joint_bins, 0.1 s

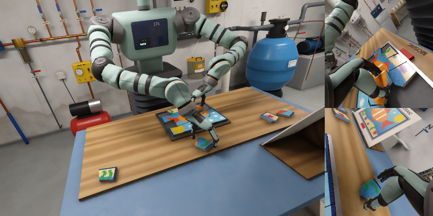R joints 68 21 -69 62 63 -54 46, 598 6 39, 0 0 -100, 86 51 0, 66, tips 13 0 105, 18 78 106, 3 78 105. L joints 44 51 -57 108 95 -60 -10, 396 95 50, -5 -3 -100, -17 98 -2, 37, tips 14 -13 104, 18 -62 106, 4 -64 105. Torso joints 280. Base. Camera 999 -242 434, -85 24 -48, 33 94 -10

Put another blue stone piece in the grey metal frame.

127 127 128 126 128 130 126 190 128 129 128 128 127 128 128 126 128 128 127 129 121 143 126 119 71 128 128 128 128 128 128 128 128 128 128 128 128 128
